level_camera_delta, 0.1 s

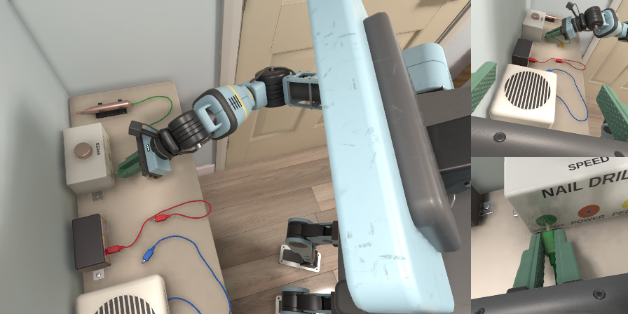R -215 749 323, -77 60 -22, -27 0 96, 13. L -91 478 -174, -24 38 89, 97 0 26, 110. Base. Camera 784, 7 90 44, 100 -8 0

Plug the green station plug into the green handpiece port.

R495500498500500500487 L500500500 B500500500
